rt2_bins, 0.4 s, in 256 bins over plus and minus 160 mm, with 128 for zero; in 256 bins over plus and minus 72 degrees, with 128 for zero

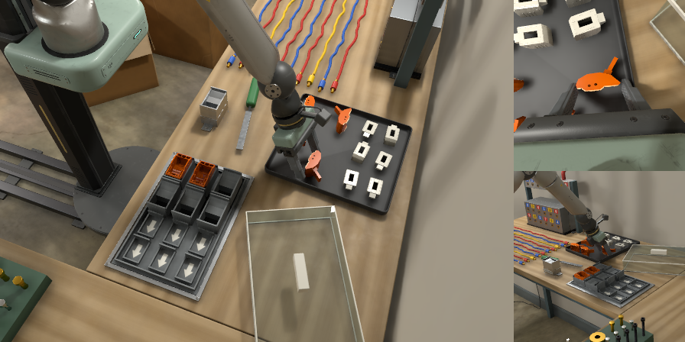R 695 -101 27, 42 -8 -91, -18 -98 0, 69. Base. Camera 774 -690 814, -19 54 -82, 94 35 2

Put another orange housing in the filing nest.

0 128 128 128 128 128 128 122 128 128 128
